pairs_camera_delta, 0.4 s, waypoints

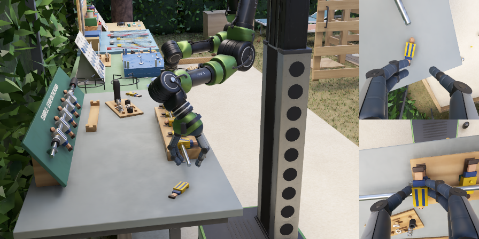R -36 -104 2031, 3 94 35, 13 34 -93, 26, tips 0 -22 145, 12 20 146, -12 22 147. L 27 123 1332, 3 94 34, 93 10 -36, 41, tips 0 30 146, 12 -29 147, -12 -29 146. Base. Camera 1514, -3 -94 -35

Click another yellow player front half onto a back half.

R: position x=+0 y=+10 z=-6 rotation rx=+0.0 ry=-2.8 rz=-1.1 grip=-15 thumb thumb_x=+0 thumb_y=+8 thumb_z=-2 index index_x=+0 index_y=-5 index_z=-1 middle middle_x=+0 middle_y=-8 middle_z=-2 | L: position x=+0 y=+0 z=+0 grip=+1 thumb thumb_x=+0 thumb_y=-1 thumb_z=+0 index index_x=+0 index_y=+0 index_z=+0 middle middle_x=+0 middle_y=+1 middle_z=+0 | base forward=+0 left=+0 turn_left=+0.0
